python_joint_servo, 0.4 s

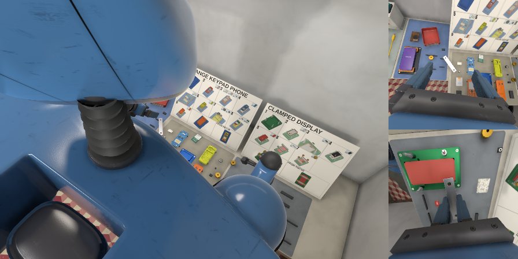R joints 3 7 107 -1 -112 80, 470 -240 892, 3 -2 -100, 99 11 3, 19. L joints 29 -5 138 22 -98 154, 452 329 1029, 64 -7 -77, -11 -99 0, 94. Torso joints 713. Base. Camera -91 -190 1879, 54 27 -80, 54 -84 8
right.servo_j([0.054, 0.115, 1.872, -0.016, -1.956, 1.403])
right.gripper.move(0.019)
left.servo_j([0.513, -0.091, 2.404, 0.389, -1.703, 2.695])
left.gripper.move(0.094)
torso.move(0.713)
base.move(0.000, 0.000, 0.000)

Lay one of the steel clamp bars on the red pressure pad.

right.servo_j([-0.093, 0.091, 1.855, -0.008, -1.940, 1.660])
right.gripper.move(0.009)
left.servo_j([0.512, -0.091, 2.404, 0.389, -1.703, 2.695])
